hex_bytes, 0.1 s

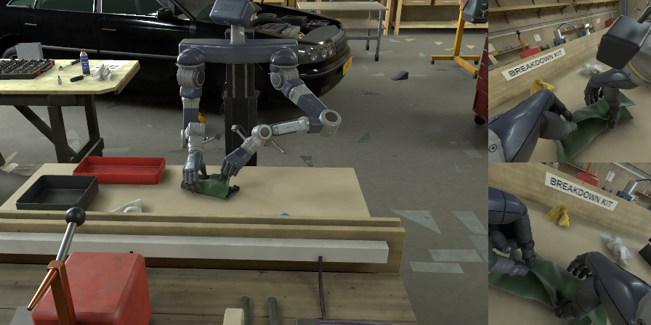R -177 903 1700, 26 95 -18, -35 -9 -93, 68, tips 12 1 124, 21 84 125, 4 84 125, -13 83 121, -28 85 110. L -92 860 1695, -44 89 -4, 47 27 84, 0, tips 14 -40 125, 17 -51 126, 6 -45 63, -10 -43 56, -22 -42 51. Base. Camera 1744, 0 43 90, 100 1 0

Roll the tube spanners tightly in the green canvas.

80C8068077F47EB7EB4DB800800800800800800800800800800800800800800800800800800800800800FFF800800800800800800800800800800800800800800800800800800
